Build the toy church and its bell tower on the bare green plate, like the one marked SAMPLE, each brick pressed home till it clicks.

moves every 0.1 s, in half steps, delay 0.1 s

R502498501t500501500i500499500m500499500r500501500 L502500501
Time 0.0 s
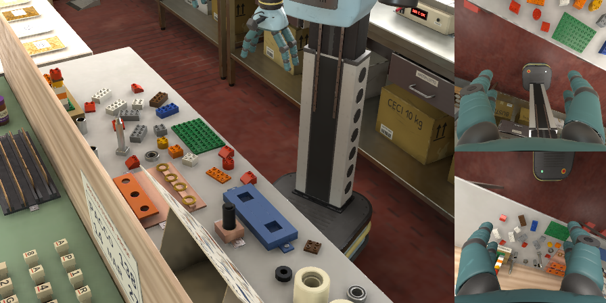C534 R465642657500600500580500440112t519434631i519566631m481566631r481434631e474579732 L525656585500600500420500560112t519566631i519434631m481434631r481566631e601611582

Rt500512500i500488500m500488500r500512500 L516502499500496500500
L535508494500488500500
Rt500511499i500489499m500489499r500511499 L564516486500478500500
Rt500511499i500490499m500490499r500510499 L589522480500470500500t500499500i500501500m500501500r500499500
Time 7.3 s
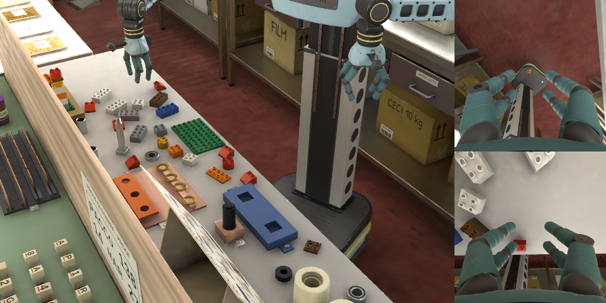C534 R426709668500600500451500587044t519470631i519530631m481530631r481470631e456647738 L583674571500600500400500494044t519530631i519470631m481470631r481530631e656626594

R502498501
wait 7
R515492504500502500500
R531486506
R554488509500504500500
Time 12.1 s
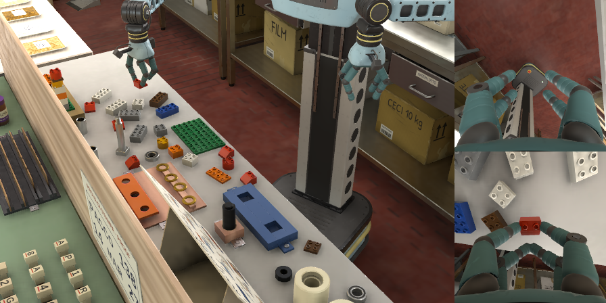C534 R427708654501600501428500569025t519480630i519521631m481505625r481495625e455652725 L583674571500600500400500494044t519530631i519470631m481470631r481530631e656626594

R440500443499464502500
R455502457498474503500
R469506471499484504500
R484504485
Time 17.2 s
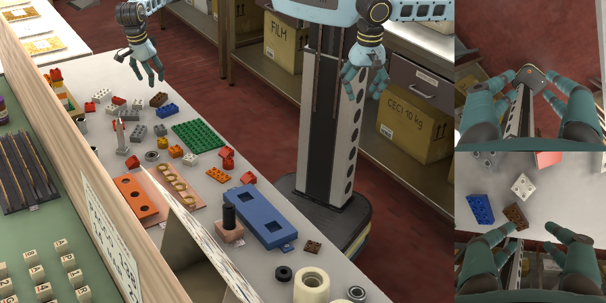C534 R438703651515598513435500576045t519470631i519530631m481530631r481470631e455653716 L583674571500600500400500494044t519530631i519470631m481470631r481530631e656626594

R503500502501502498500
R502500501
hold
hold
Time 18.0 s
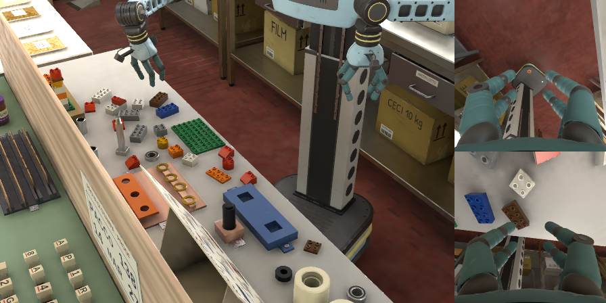C534 R438703651517598513437501578045t519470631i519530631m481530631r481470631e456654715 L581673568500600500400500497044t519530631i519470631m481470631r481530631e655626590

L503504492 B533531470
B538536465
B542540460
B546543457
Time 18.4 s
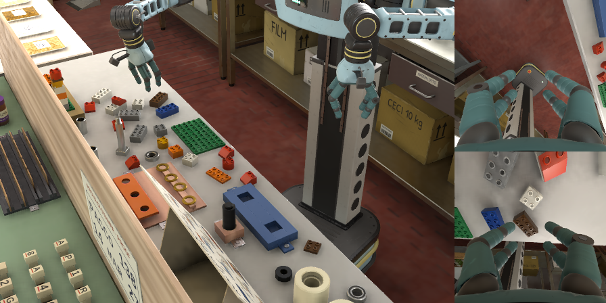C534 R436703643518598511445500584045t519470631i519530631m481530631r481470631e460654706 L570674546500600500400500506044t519530631i519470631m481470631r481530631e647626564

B548545456
B548545456
B547544457
B545542458
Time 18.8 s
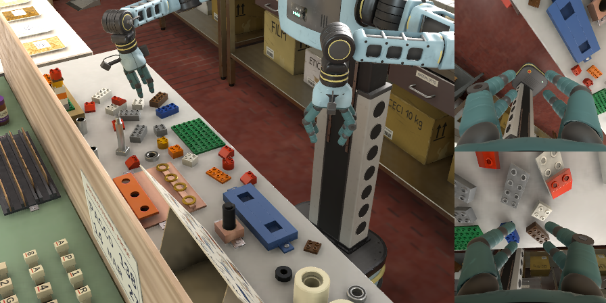C534 R432703633519598509457500590045t519470631i519530631m481530631r481470631e464654694 L552674519500600500402500520044t519530631i519470631m481470631r481530631e631626528

B541538462
B536534466
B530529472
B523523478
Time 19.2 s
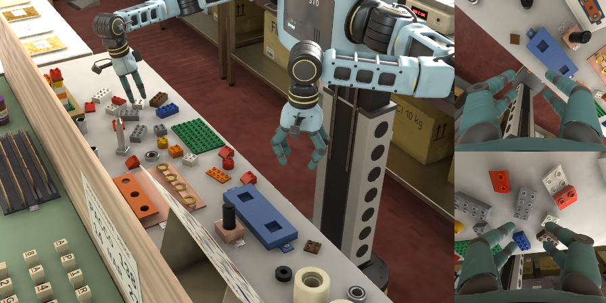C534 R428703626520598507467500595045t519470631i519530631m481530631r481470631e467654682 L534674499500600500405500531044t519530631i519470631m481470631r481530631e613626497

B516516485
B509509491
hold
hold
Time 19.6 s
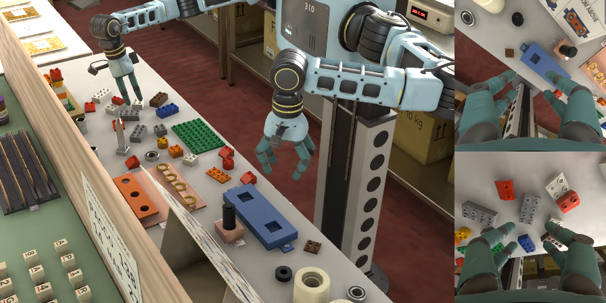C534 R427703624520598506471500596045t519470631i519530631m481530631r481470631e468653678 L528674493500600500406500534044t519530631i519470631m481470631r481530631e604626485

hold
hold
hold
R499502494502508494500
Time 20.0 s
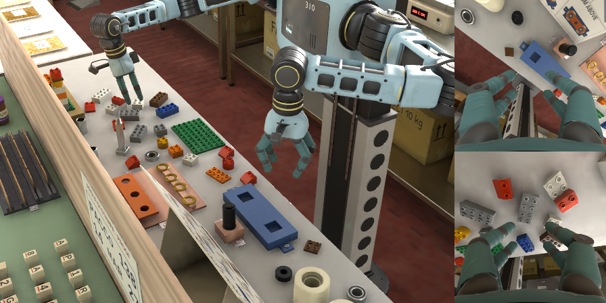C534 R427703625520598506471500596045t519470631i519530631m481530631r481470631e468654677 L528674494500600500406500534044t519530631i519470631m481470631r481530631e604626485

R501502493503516490500e490496480
R499506494504526482500
R499512494504532478500
R498514496504534478500
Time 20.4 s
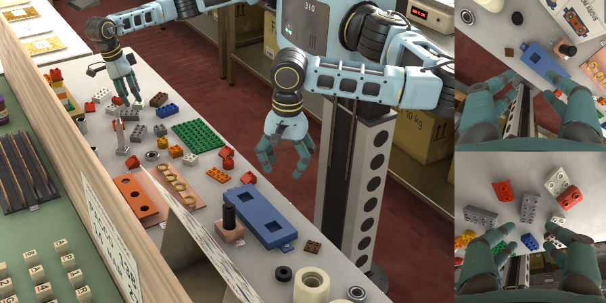C534 R426704623531595504485500599045t519470631i519530631m481530631r481470631e466653673 L528674493500600500406500534044t519530631i519470631m481470631r481530631e604626485

R498512496502530481500e491494473
R500510497500522487500e492488484
R500508500501514493500e495488491
hold
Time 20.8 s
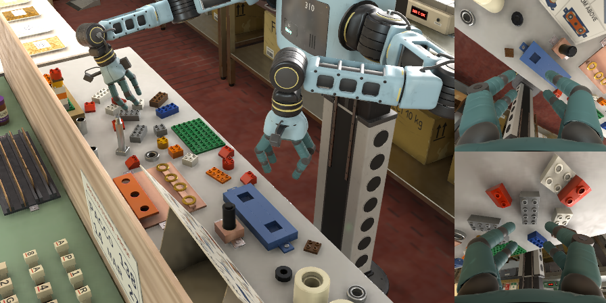C534 R426706622540591500501500600045t519470631i519530631m481530631r481470631e465652669 L528674493500600500406500534044t519530631i519470631m481470631r481530631e604626485

hold
hold
R503512500498502499500
R504524501497504500500
R504534501
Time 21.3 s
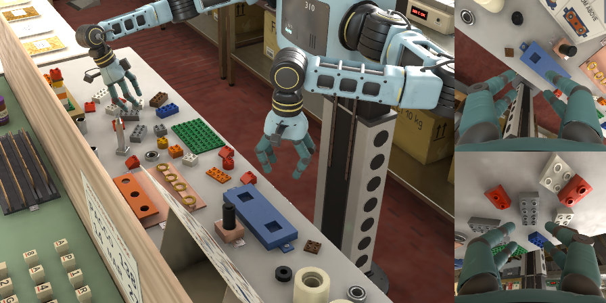C534 R426708622541591499502500600045t519470631i519530631m481530631r481470631e465653669 L528674493500600500406500534044t519530631i519470631m481470631r481530631e604626485

R504534501
R503530500
R502522501t500505500i500494500m500494500r500506500
R502514501t500511500i500488500m500488500r500512500
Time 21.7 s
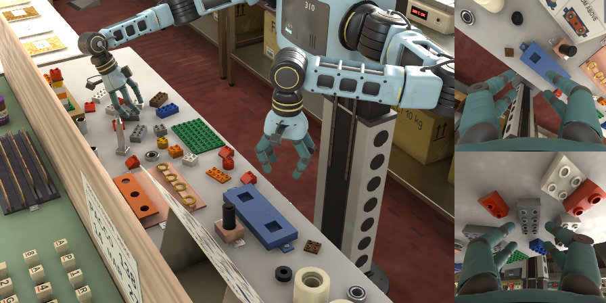C534 R426714622541591498503501600044t519470631i519530631m481530631r481470631e465655668 L528674493500600500406500534044t519530631i519470631m481470631r481530631e604626485

Rt500511500i500488500
R502502501t500511500i500488500m500489500r500511500
Rt500503499i500492497m500494498r500506498
Rt500514494i500475489m500480491r500520491
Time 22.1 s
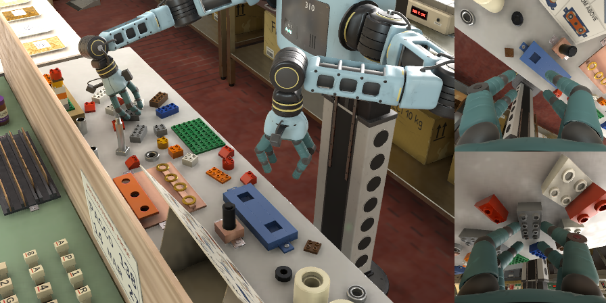C534 R426715622541591498503501600028t518479632i519522632m481517631r481483631e465655668 L528674493500600500406500534044t519530631i519470631m481470631r481530631e604626485

Rt500524488i500461477m500469480r500531480
R502496501t500527486i500460475m500470480r500530480
R503490502t500529486i500458474m500475484r500525484
R506474502i500457473m500476484r500524484
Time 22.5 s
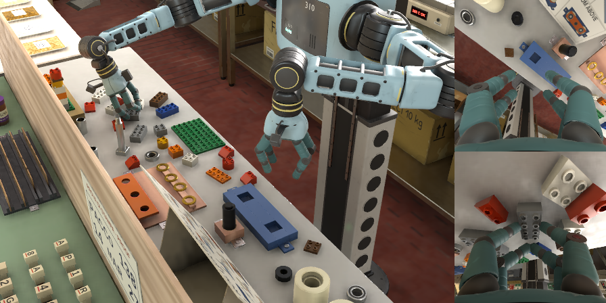C534 R426715622541591498503501600025t518480630i519521631m481505625r481495625e465655668 L528674493500600500406500534044t519530631i519470631m481470631r481530631e604626485

R514458498500496500500
R540452491500488500500
R571456484500478500500
R596470478501470498500
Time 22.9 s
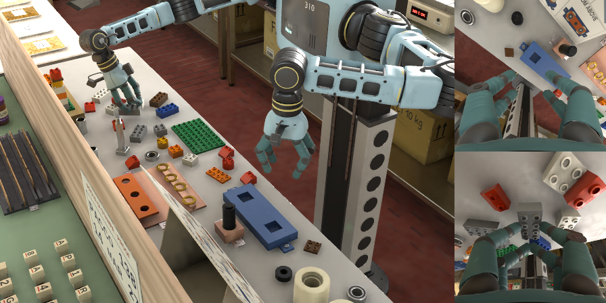C534 R429709621540592499500501600025t518480630i519521631m481505625r481495625e466653671 L528674493500600500406500534044t519530631i519470631m481470631r481530631e604626485

R606482474501466498500e508496526
R613492472500464497500e505496519
R616496471500464497500
R615500473500466497500
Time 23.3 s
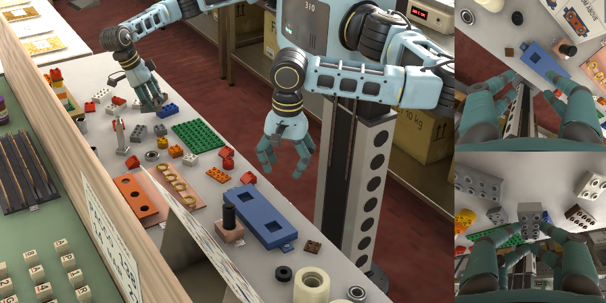C534 R447705617539592508480500598025t518480630i519521631m481505625r481495625e467653677 L528674493500600500406500534044t519530631i519470631m481470631r481530631e604626485

R612504473500466497500
R604508474500468497500
R591514477500472497500
R565520485498480499500
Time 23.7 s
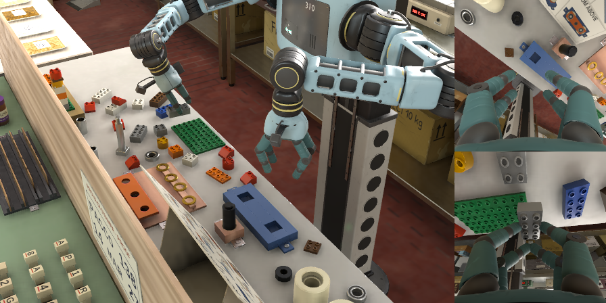C534 R469706612536592517458500591025t518480630i519521631m481505625r481495625e468656676 L528674493500600500406500534044t519530631i519470631m481470631r481530631e604626485

R540522491498488499500
R520516498498494499500
R507508501
hold
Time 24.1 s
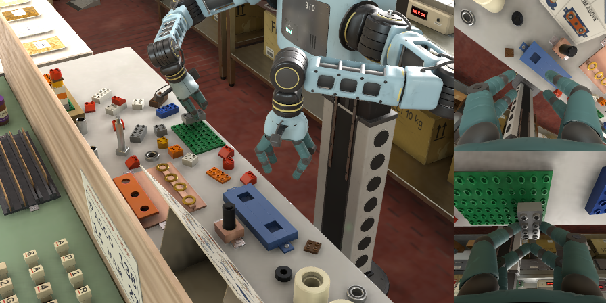C534 R476709610535591520451500587025t518480630i519521631m481505625r481495625e469658675 L528674493500600500406500534044t519530631i519470631m481470631r481530631e604626485

hold
hold
hold
hold
R500500503
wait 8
R494504495502500501500
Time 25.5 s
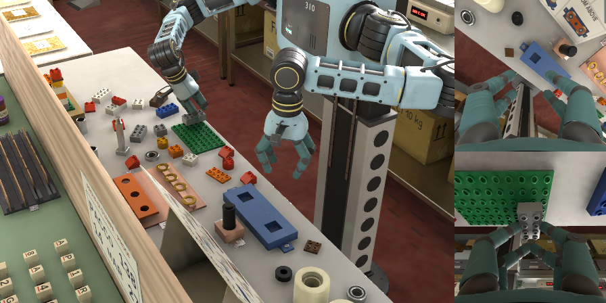C534 R476710610536591519451501587025t518480630i519521631m481505625r481495625e469658675 L528674493500600500406500534044t519530631i519470631m481470631r481530631e604626485

R487510490504502501500
R486514489
R489512491502502501500
R495508496
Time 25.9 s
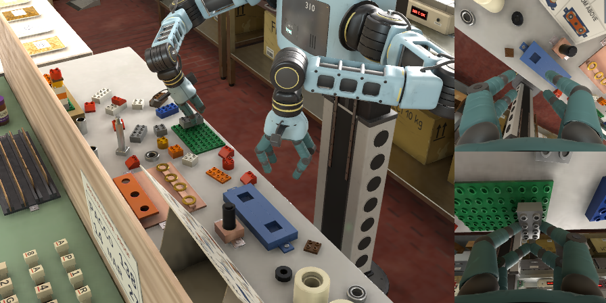C534 R474712608536591521452499587025t518480630i519521631m481505625r481495625e468659672 L528674493500600500406500534044t519530631i519470631m481470631r481530631e604626485

R498506499
R502506501
R502506501
R502508501
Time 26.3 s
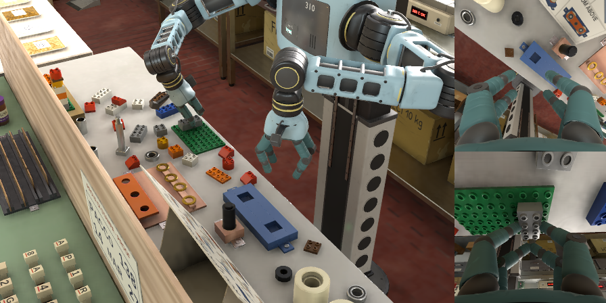C534 R473713608535591521452499588025t518480630i519520631m481505625r481495625e468659671 L528674493500600500406500534044t519530631i519470631m481470631r481530631e604626485

R500512503
R500520503
R500524503
R499526502
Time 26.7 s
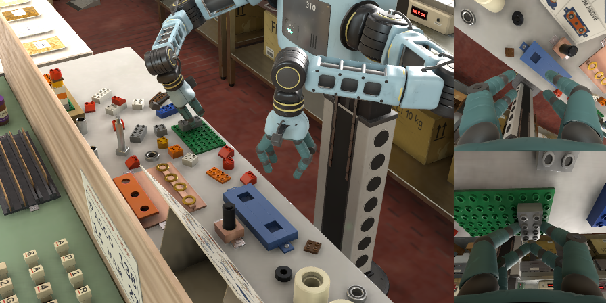C534 R473714607534592521452498588024t518480630i519521631m481505625r481495625e468659671 L528674493500600500406500534044t519530631i519470631m481470631r481530631e604626485

hold
hold
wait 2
R499510504t500514495i500475490m500487493r500513493
R499504504t500499500i500499500m500499500r500499500
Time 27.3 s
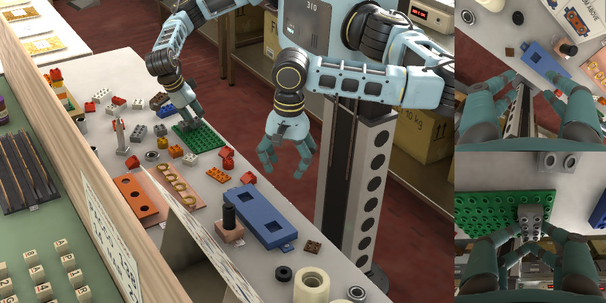C534 R473715607534592520452498588024t518481629i519521631m481505625r481495625e468660671 L529674493500600500406500534044t519530631i519470631m481470631r481530631e604626485

R499500504t500498500i500502500m500502500r500498500
R500498503t500497500i500504500m500504500r500496500
R503494502t500494501i500506500m500513502r500488502
R505488504t501497501i500502500m500511503r500490503
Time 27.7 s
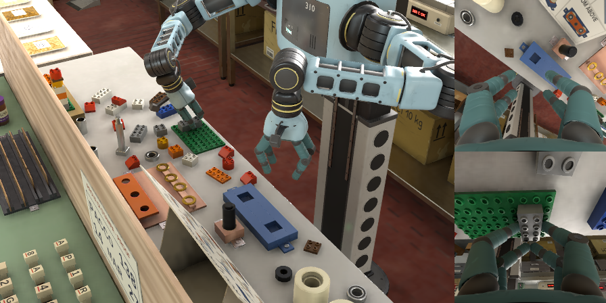C534 R473715607535591521452499588032t518477629i519525631m481508626r481491626e468660671 L528674493500600500406500534044t519530631i519470631m481470631r481530631e604626485

R502474507t501486501i500512500m500522504r500478504e492480504
R497460510500504500500t501478501i500520500m500529503r500471503e489468511
R484458523500518500500t500482501m500526502r500474502e493464528
R472462542498532499500
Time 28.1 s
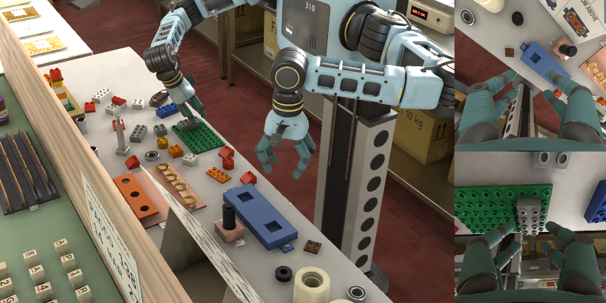C534 R473710608535591521452499588056t519463631i519535632m481529631r481471631e467657672 L528674493500600500406500534044t519530631i519470631m481470631r481530631e604626485

R458472564498546499500m500508500r500492500
R446482582498556499500
R440490590500562500500m500502500r500498500
R436496592500562500500
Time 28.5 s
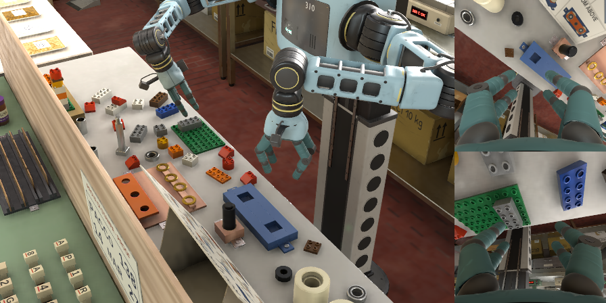C534 R464705620540591508482500598077t518454632i519546631m481545631r481455631e471648689 L528674493500600500406500534044t519530631i519470631m481470631r481530631e604626485

R436500592500562500500
R437500588500560500500
R444502578500554500500
R454504566500544500500
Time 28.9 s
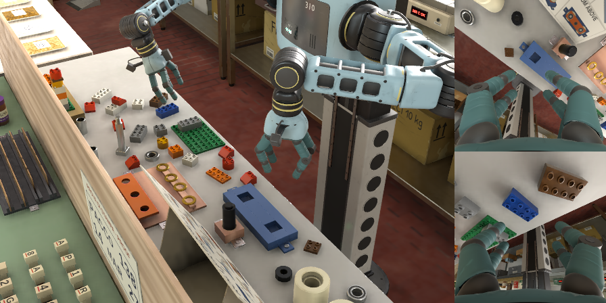C534 R452704636540591491521500598077t518454632i519546631m481546631r481454631e478641700 L528674493500600500406500534044t519530631i519470631m481470631r481530631e604626485

R468508548500532500500
R480510532502520501500
R491508515
hold
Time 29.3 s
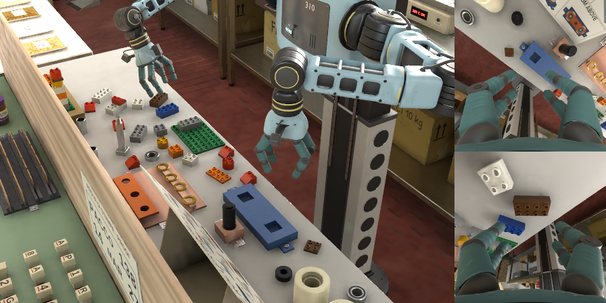C534 R446706644538591484539500592077t518454632i519546631m481546631r481454631e481639703 L528674493500600500406500534044t519530631i519470631m481470631r481530631e604626485

R502500501
hold
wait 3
R501500498
hold
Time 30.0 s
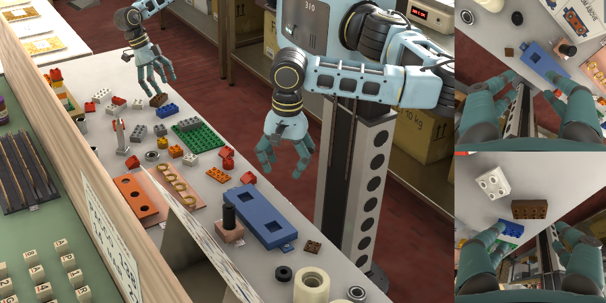C534 R446706644538591484539500592077t518454632i519546631m481546631r481454631e481639703 L528674493500600500406500534044t519530631i519470631m481470631r481530631e604626485

hold
R503498500
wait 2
R502512501
R502526501497502500500
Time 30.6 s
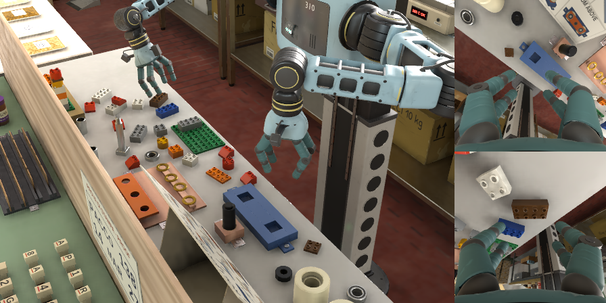C534 R446706644537591484539500592077t518454632i519546631m481546631r481454631e481639703 L528674493500600500406500534044t519530631i519470631m481470631r481530631e604626485

R502536501
R504536501
R504528501
R502522501502500501500t500505500i500495500m500495500r500506500
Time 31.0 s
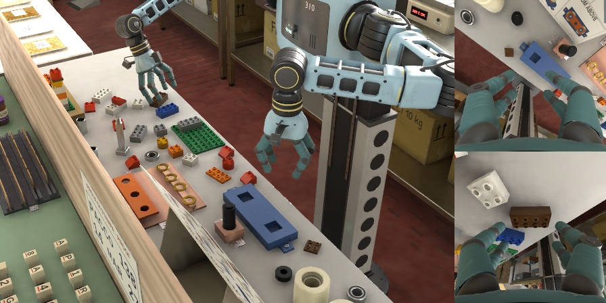C534 R446713644538591483540501592077t518454632i519546631m481546631r481454631e480641702 L528674493500600500406500534044t519530631i519470631m481470631r481530631e604626485

R502512501t500511500i500489500m500489500r500512500
R502506501t500511500i500489500m500488500
R503502500t500511500i500489500m500489500r500511500
Rt500504499i500492499m500493499r500507499
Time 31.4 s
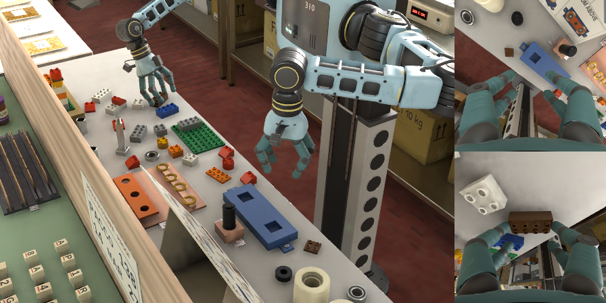C534 R446715644537591483540500592061t518463632i519539631m481536631r481464631e480642702 L528674493500600500406500534044t519530631i519470631m481470631r481530631e604626485

Rt500515497i500474495m500478495r500523495
R502498501t500526492i500457486m500464486r500536486
R502496501t500530491i500454483m500464485r500536484
R502490501t500533490i500451481m500475488
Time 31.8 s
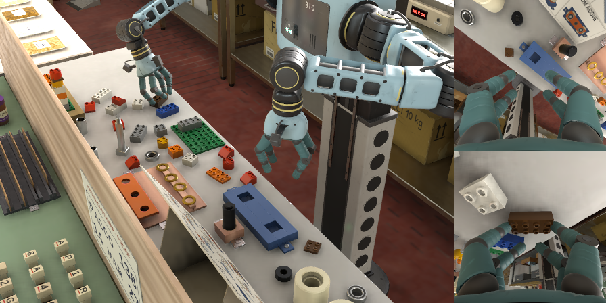C534 R446715644537591484540500592057t518465630i519538631m481506623r481495623e480642702 L528674493500600500406500534044t519530631i519470631m481470631r481530631e604626485

R503474500t500527493i500458486m500494498r500506498
R505454494500504500500t500522496i500465491m500501502r500499502
R518440474500512500500t500518497i500471494m500506503r500494503
R534436450500522500500t500515498i500476496m500509504r500491504
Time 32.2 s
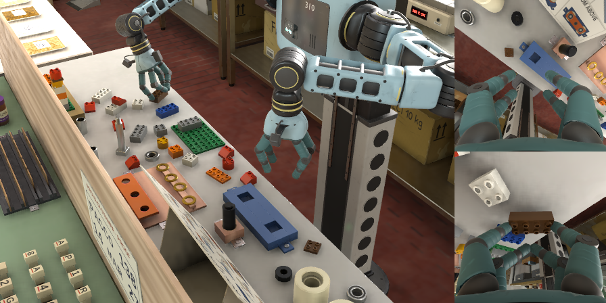C534 R447708642536591483543500590057t518465631i519538631m481508625r481492625e481640703 L528674493500600500406500534044t519530631i519470631m481470631r481530631e604626485

R549450424498530499500t500513499i500479497m500511504r500490504
R557466410498534499500t500512499i500481497m500509503r500491503
R563484400498534499500i500480497r500495501
R564492398498534499500t500515498i500476496m500499499r500502499
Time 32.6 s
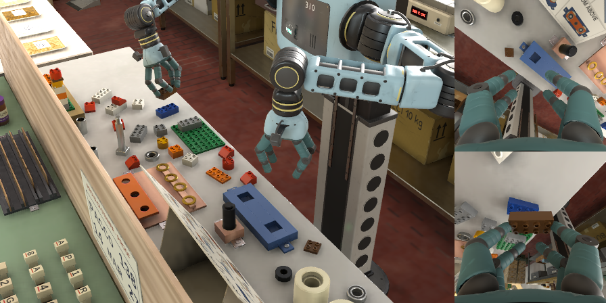C534 R456701627532592476560500580058t518464631i519538631m481518629r481482629e481639703 L528674493500600500406500534044t519530631i519470631m481470631r481530631e604626485

R566498396498534499500t500518497i500472495m500494498r500507498
R566500399498534499500t500519496i500470493m500491497r500509497
R566504399498534499500i500471494m500494498r500506498
R565510401498534499500t500518497i500472494m500498499r500501499
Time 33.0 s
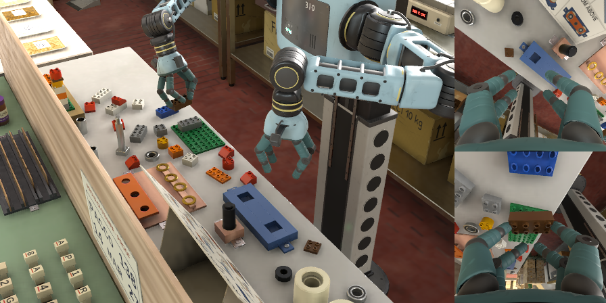C534 R468701608526592470575500566058t518465631i519538631m481511627r481490626e477645697 L528674493500600500406500534044t519530631i519470631m481470631r481530631e604626485

R557520410498532499500t500515498i500475495m500503501r500496501
R548530426497528500500t500514498i500477496m500506502r500494502
R531538453499520502500t500513498i500479496m500507502r500493502
R516536477499514502500r500496501
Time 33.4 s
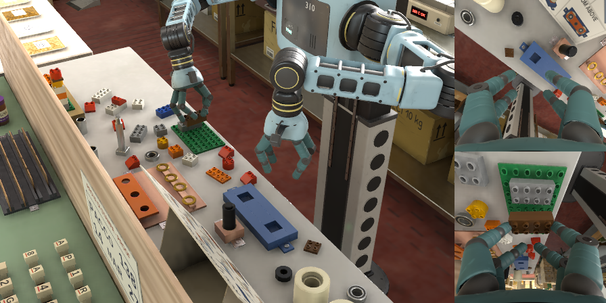C534 R477706594521591465586500551058t518465631i519539631m481516628r481485628e474653689 L528674493500600500406500534044t519530631i519470631m481470631r481530631e604626485

R505524494t500515498i500476496m500499500r500501500
R503512500t500517498i500473495m500496499r500504499
Rt500518497i500470494m500493498r500506498
Ri500472494m500496498
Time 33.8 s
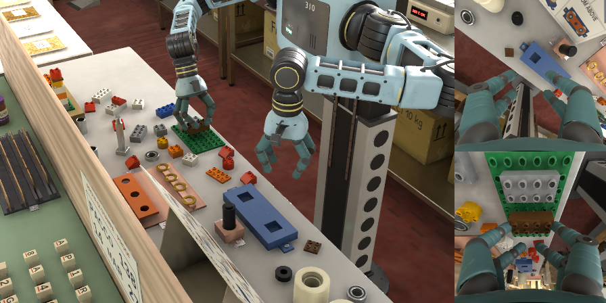C534 R477710593519591464587501549058t518465631i519539631m481514628r481487627e474655688 L528674493500600500406500534044t519530631i519470631m481470631r481530631e604626485

Rt500516497i500473495m500499500r500501500
Rt500515498i500475496m500503501r500497501
Rt500514498i500477496m500505502r500495502
R500498503t500513498i500478496m500505501
Ri500479497r500496501
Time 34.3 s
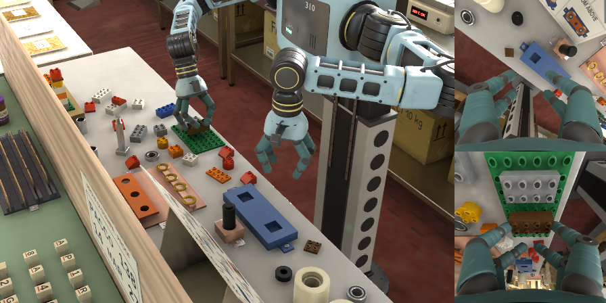C534 R477710593519591464587501549058t518465631i519539631m481515628r481486628e474655688 L528674493500600500406500534044t519530631i519470631m481470631r481530631e604626485

R500498503t500514498i500477496m500501500r500499500
Rt500515497i500475495m500498499r500502499
Rt500516497i500473495m500496499r500505499
Rt500517497m500495499
Rm500497499
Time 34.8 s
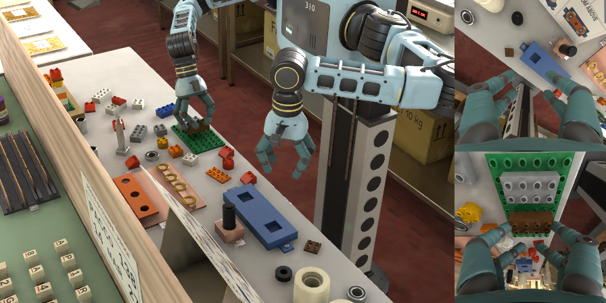C534 R477709593519591464587501549058t518465631i519539631m481516628r481486627e474654689 L528674493500600500406500534044t519530631i519470631m481470631r481530631e604626485

Rt500515497i500475495m500501500r500499500
Rt500514498i500476496m500503501r500497501
Rt500513498i500478496m500504501r500496501
Ri500478497r500496501
Rr500498500
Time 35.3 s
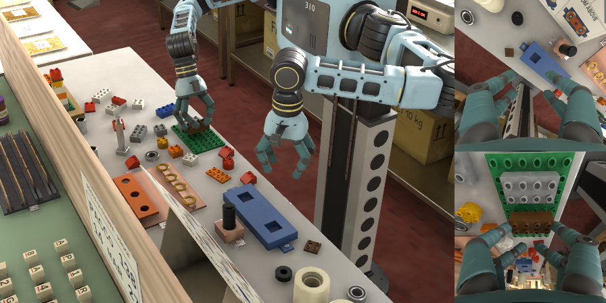C534 R477709593519591464587501549058t518465631i519539631m481515628r481486628e474654689 L528674493500600500406500534044t519530631i519470631m481470631r481530631e604626485

R498502506501500498500t500514498i500476496m500499500r500501500
R493506512t500516497i500474495m500497499r500503499
R491510518502500497500i500473495m500496499r500504499
R492512517
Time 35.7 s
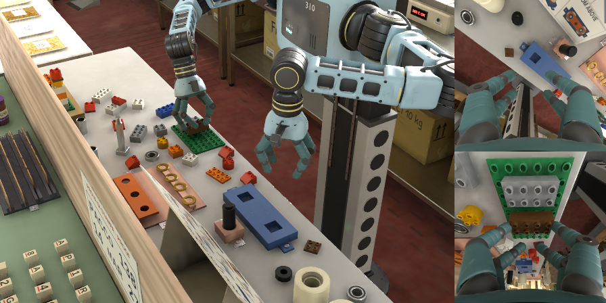C534 R476710594520591465587500549058t518465631i519539631m481515628r481486628e474654689 L528674493500600500406500534044t519530631i519470631m481470631r481530631e604626485

R495510514t500515498i500474495m500499500r500501500
R497508508t500514498i499476496m500502501r500498501
R499506504t500513498i499477496m500503501r500497501
R502506501i499478496m500504501r500496501
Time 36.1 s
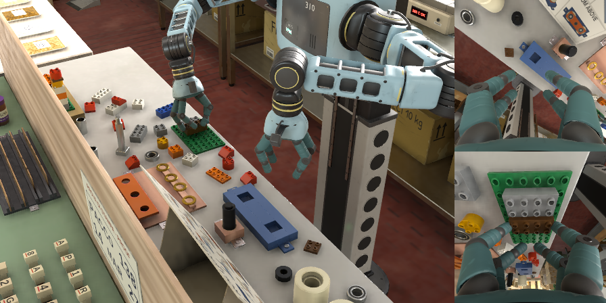C534 R475712596521591465587498549058t518465631i519539631m481514628r481487628e475654690 L528674493500600500406500534044t519530631i519470631m481470631r481530631e604626485

R502508501i499478497
R502512501i499477496m500501500r500499500
R502516501t501514498i499476496m500499500r500501499
R500520503i499474495m500497499r500503499
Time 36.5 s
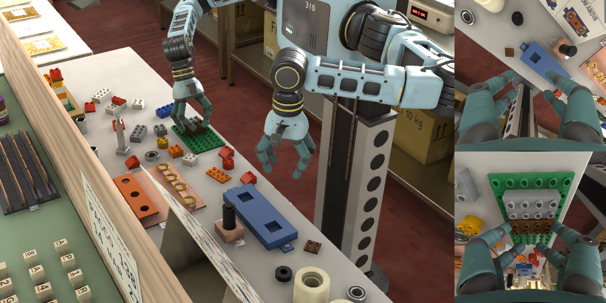C534 R475713596521592465587499549058t518465631i519539631m481517628r481484628e475654690 L528674493500600500406500534044t519530631i519470631m481470631r481530631e604626485

R500524503
R502520501500500500500t500514498i499475496m500499500r500501500
R503516500
R503512500t500513498i499476496m500501500r500499500
